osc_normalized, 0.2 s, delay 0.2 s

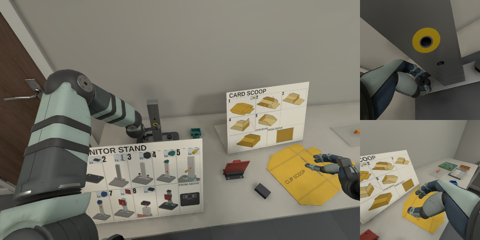R 536 -253 231, 41 58 -71, 80 -60 -2, 34, tips 13 16 105, 20 62 105, 5 62 105, -8 34 55. L 529 396 48, 13 -14 -98, -62 -78 3, 19, tips 13 -20 105, 20 -51 105, 5 -53 106, -8 -36 47. Base. Head 23 46. Camera 128 32 692, 64 28 -72, 40 -92 0

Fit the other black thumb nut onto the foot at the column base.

[0.000, 0.000, 0.000, 0.000, 0.000, 0.000, 0.15, 0.000, 0.000, 0.000, 0.000, 0.000, 0.000, 0.000, 0.000, 0.000, 0.000, 0.000, 0.000, -0.002, 0.001, -0.011, 0.000, 0.000, 0.000, 0.89, 0.000, 0.000, 0.000, 0.000, 0.000, 0.000, 0.000, 0.000, 0.000, 0.000, 0.000, 0.000, 0.000, 0.000, 0.000, 0.000, 0.000]
